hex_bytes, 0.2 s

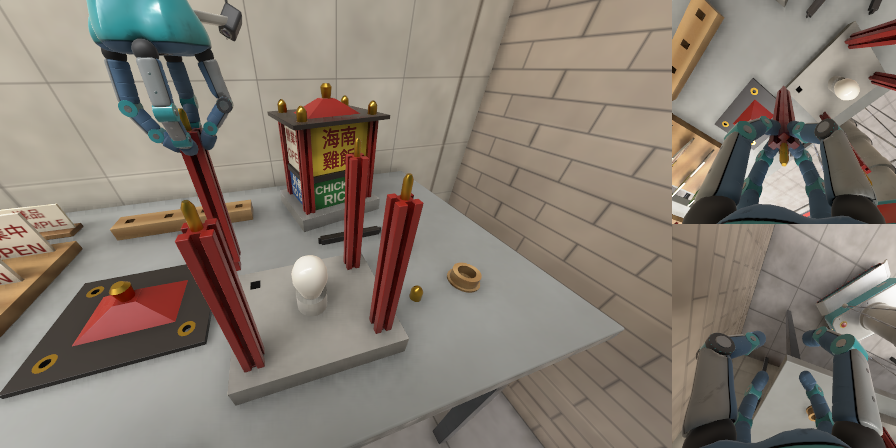R 484 177 105, 0 100 1, -100 0 7, 55, tips 0 -34 123, 34 0 123, 0 34 123, -34 0 123. L -157 66 251, 0 100 -1, 96 0 28, 13, tips 0 13 121, 13 0 122, 0 -13 122, -13 0 122. Base. Head 15 35. Camera 306, 0 57 82, 100 0 0

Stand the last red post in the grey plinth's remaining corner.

80080080080080080090F8008008008008008008008008008008008007CB820812800800800FFF800800800800800800800800800800800800800800800800800
